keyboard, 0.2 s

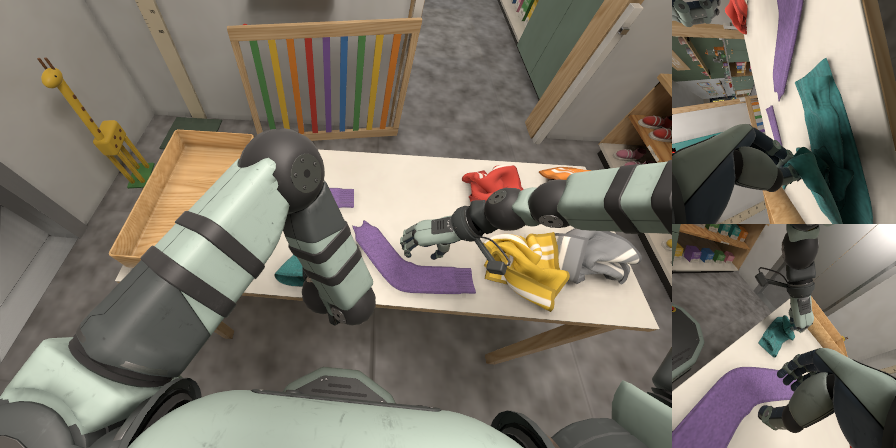R 182 583 285, -1 100 0, -98 -1 18, 40, tips 13 13 104, 18 65 105, 4 66 105, -11 66 102. L -62 631 302, -58 74 34, -57 -6 -82, 0, tips 13 -30 105, 19 -43 106, 3 -41 106, -11 -39 103. Base. Head 5 58. Camera 687, 0 85 53, 100 0 0

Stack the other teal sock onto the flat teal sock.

R> x1 L> d4 f7 s3
